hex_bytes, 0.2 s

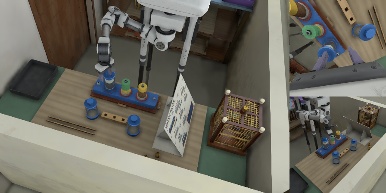R -159 1182 1025, 0 100 0, -63 0 -78, 64. Base. Camera 1446, 5 80 60, 100 -7 0

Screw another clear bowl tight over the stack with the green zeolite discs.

86D9EF89B7FD8036286B5800800800
